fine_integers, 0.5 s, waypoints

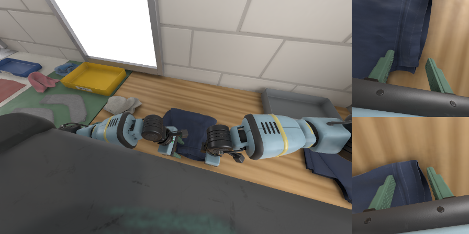R 342 -88 832, 8 -9 -99, -100 1 -8, 57. L 336 50 832, 7 -47 -88, -100 1 -8, 57. Base. Head 15 55. Camera 148 19 1368, 55 15 -82, 26 -97 0
34171,-8838,83222,21933,-22317,1937,5682,33567,4988,83248,19484,-20100,5716,5653,0,0,0,2608,9611

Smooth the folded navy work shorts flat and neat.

34206,-8880,82372,21937,-22314,1942,5682,33651,4553,82467,19488,-20098,5713,5653,-10,1,0,2585,9607
